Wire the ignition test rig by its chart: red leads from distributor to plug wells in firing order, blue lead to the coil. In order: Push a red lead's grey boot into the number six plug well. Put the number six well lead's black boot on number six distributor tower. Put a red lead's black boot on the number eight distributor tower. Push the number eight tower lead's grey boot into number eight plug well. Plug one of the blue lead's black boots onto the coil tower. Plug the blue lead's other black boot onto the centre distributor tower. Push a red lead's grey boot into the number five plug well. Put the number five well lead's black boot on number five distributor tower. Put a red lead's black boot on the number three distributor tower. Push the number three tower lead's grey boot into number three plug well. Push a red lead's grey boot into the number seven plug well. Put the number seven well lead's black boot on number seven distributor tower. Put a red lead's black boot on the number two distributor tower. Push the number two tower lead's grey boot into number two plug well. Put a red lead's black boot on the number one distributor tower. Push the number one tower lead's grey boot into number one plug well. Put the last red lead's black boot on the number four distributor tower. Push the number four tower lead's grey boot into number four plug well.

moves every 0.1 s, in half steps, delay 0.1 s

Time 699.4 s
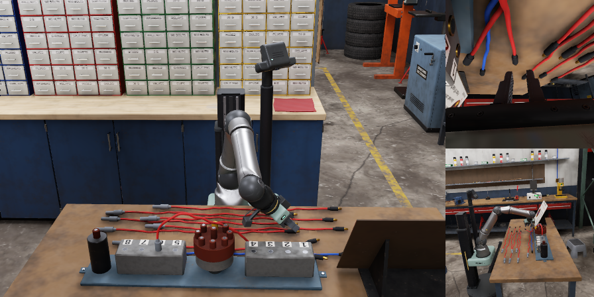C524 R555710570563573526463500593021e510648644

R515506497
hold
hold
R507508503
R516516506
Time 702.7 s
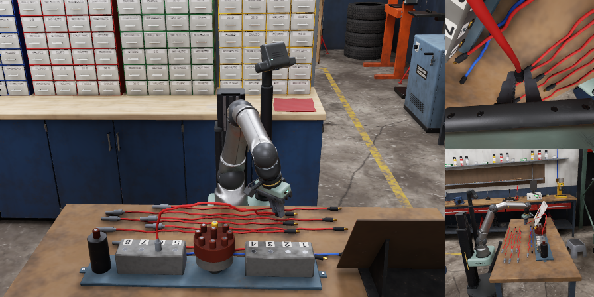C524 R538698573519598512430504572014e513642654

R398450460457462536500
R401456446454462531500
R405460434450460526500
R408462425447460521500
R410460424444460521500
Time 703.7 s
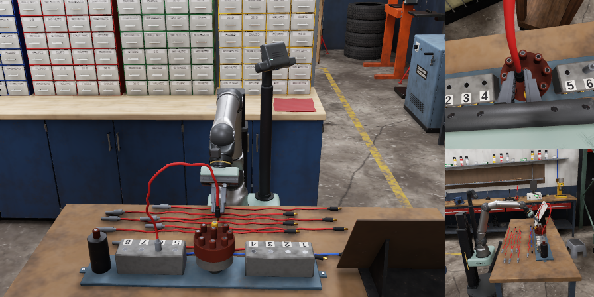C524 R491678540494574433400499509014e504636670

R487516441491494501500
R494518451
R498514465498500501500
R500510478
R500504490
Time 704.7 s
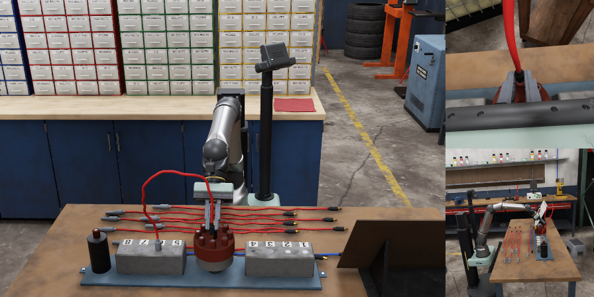C524 R489682526495570428400498505014e502640658

hold
hold
hold
hold
hold
hold
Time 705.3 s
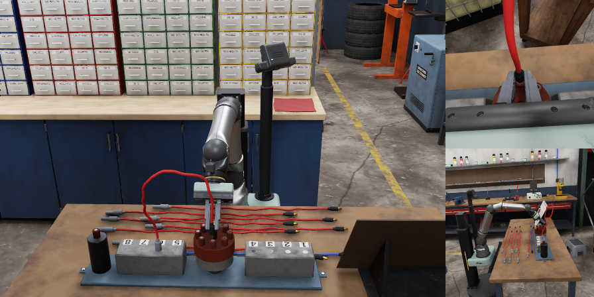C524 R489682526495570428400498505014e502640658

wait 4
R501506502499500498500
R503512501
R503516501497500499500
R500522500
R500524500
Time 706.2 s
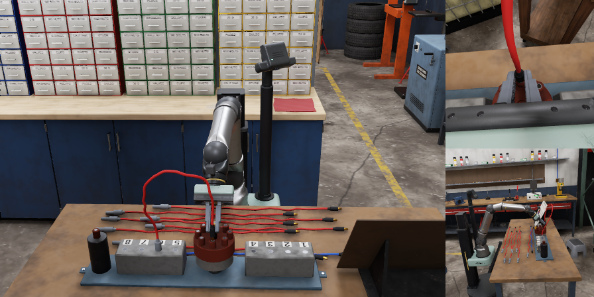C524 R489684526495569428400499505014e502640658

R501528502
R501526502
R500530500
R500530500
hold
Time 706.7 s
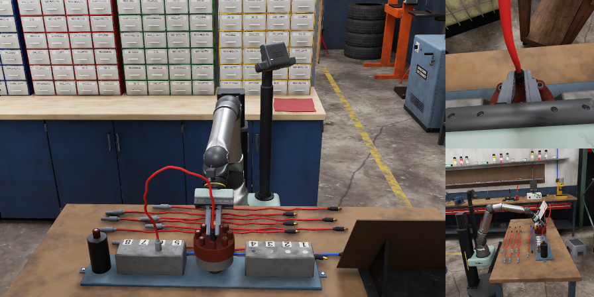C524 R489687526495566425400499505014e502640659

hold
R501516502
R503508501
R503502501
R501496502
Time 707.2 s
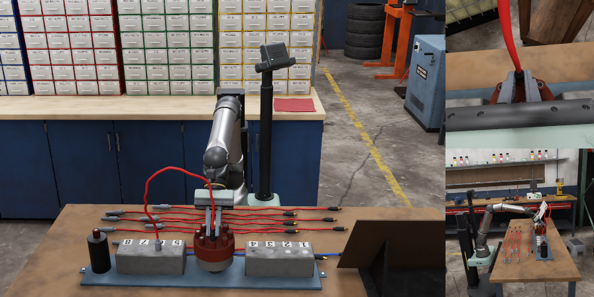C524 R489687526495568426400499506014e502640659

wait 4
R500500500
hold
hold
hold
R500500500500500500510
R500500500500500500508
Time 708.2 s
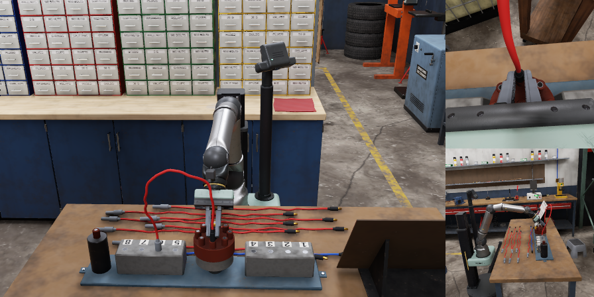C524 R489687526495569427400499505014e502640658

hold
hold
R501496504
R502488511
R502476521
R502466535
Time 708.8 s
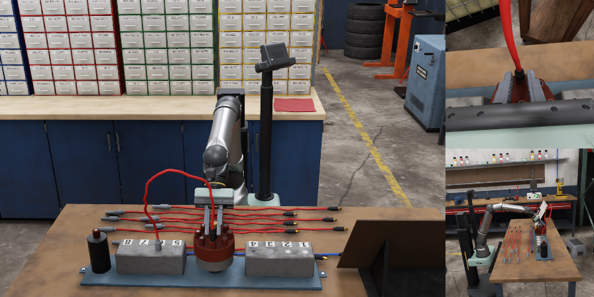C524 R489686527495569427400499505022e502640659

R505460547502502499500
R512456560507506496500
R518462570512514492500
R527474579520526487503
R537488583528534481500
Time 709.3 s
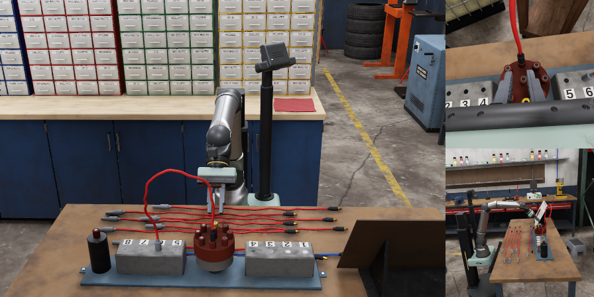C524 R492676541494572430401502511022e504635672

R548498588534542479500
R555506588536548475500
R559516581537550473500
R563522568534550468500
R571534548529548464500
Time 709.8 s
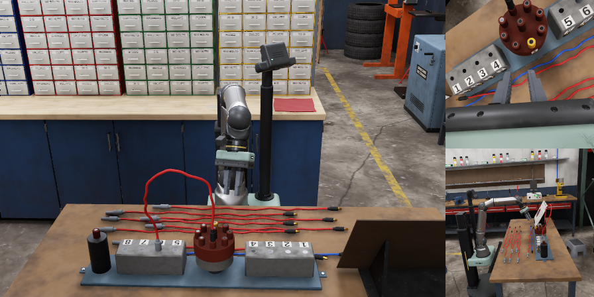C524 R505675564489590459415513550025e507634678

R575546529522548461500
R580558511518550459500
R580560501514552457500
R580560497511550456500
R579556495510550457500
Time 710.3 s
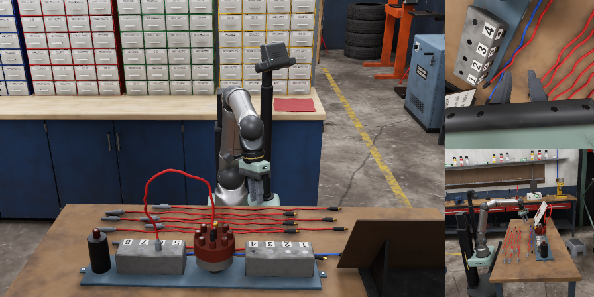C524 R525688571510597478455524586025e509635674

R579552488505550458500
R574546481498550458500
R571538476491552458500
R569534470486552461500
R566532470484552462500
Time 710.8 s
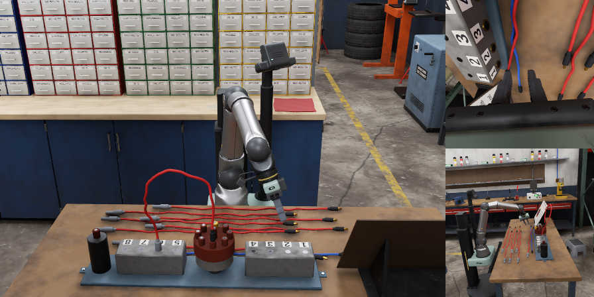C524 R546702567535588469511529595025e510635674

R561530468484552462500
R554522473485546467500
R543520478488536475500
R528514484490526482500
R518508490495516489500
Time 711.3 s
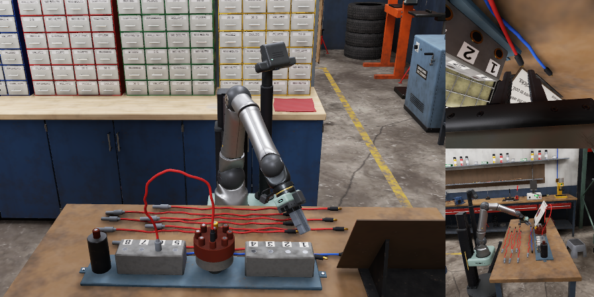C524 R562709560541570442559529575025e512635675

hold
hold
hold
R504506492496494501500
R508514483493490500500
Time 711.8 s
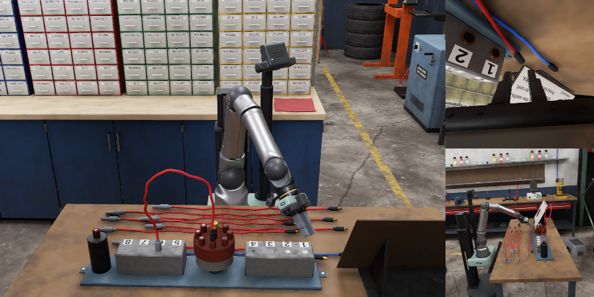C524 R564710559540567437566527570025e513635674

R511526473491488501500
R516534467489484502500
R519538463491486501500
R519536468494492502500
R517532479
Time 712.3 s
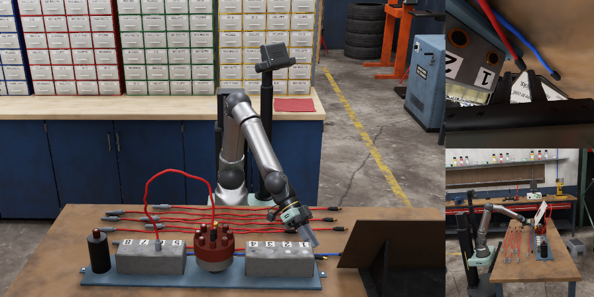C524 R567717551546563437557533575025e511638663

R511528488
R503518493
R501510497
R501504502
hold
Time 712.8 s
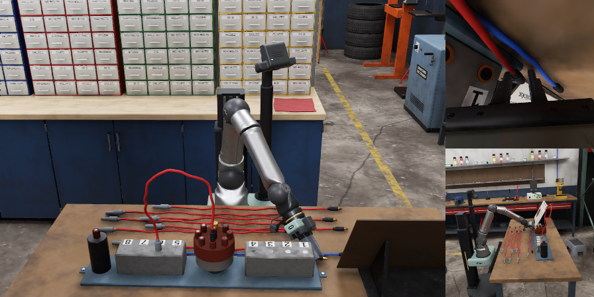C524 R570724548547562437556535575025e510641656

hold
R500500500
R500500500500500500475
hold
hold
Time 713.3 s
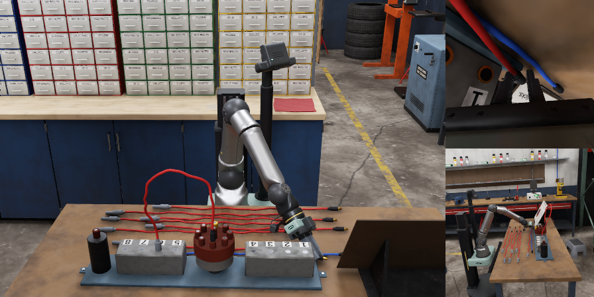C524 R569724548547562437556535575014e509641656

hold
hold
hold
R501496502
R501484502500498500500
R498466501500498500500
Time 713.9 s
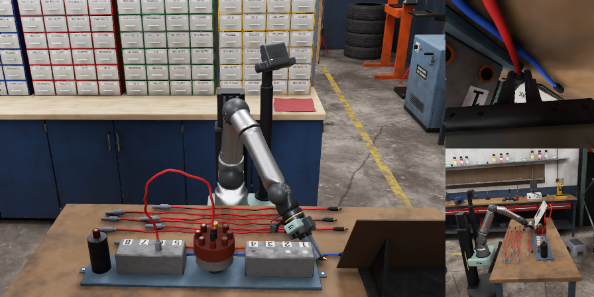C524 R570723548547562437556535575014e510641656

R495456503501494504500
R486450512501486512500
R473448521502478521500
R457450529504468531500
R447458536507458539500
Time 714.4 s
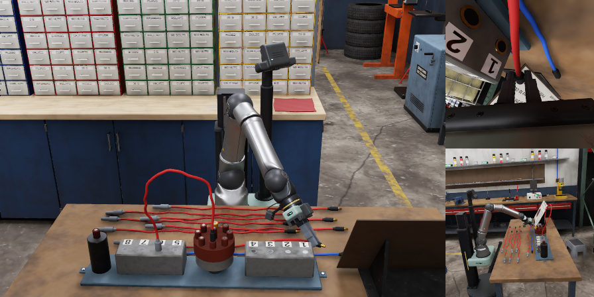C524 R567712551548566442544539581014e513638664

R438462540508454543500
R434462542507452546500
R434462542507450546500
R433462540507448546500
R432462539504448545500
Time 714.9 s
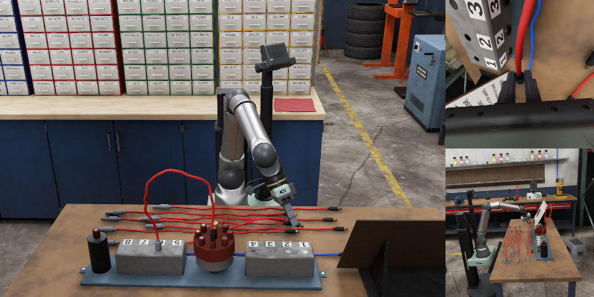C524 R550700561537586465490541591014e511636670

R432462532501450545500
R430462514494452545500
R428464493487454545500
R425466471478456542500
R423468453471456539500
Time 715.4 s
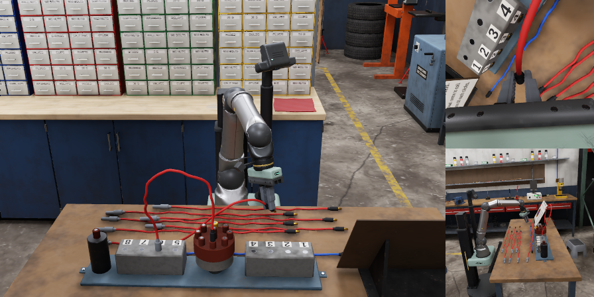C524 R531690567511596473436527572014e509635672

R423468446467456537500
R425468442464456536500
R424466441463456537500
R428468440464458536500
R438476441470462530500
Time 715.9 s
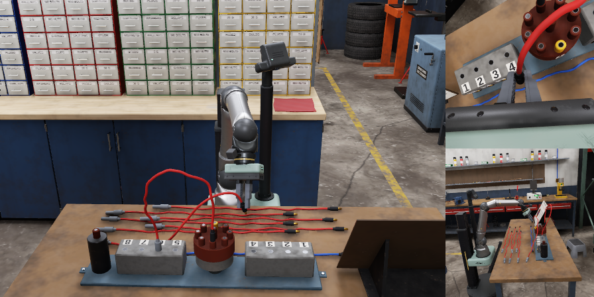C524 R510681552495584446406515531014e507635675

R451486442475470524500
R466500439482480517500
R480510439490488510500
R489516445
R496518455
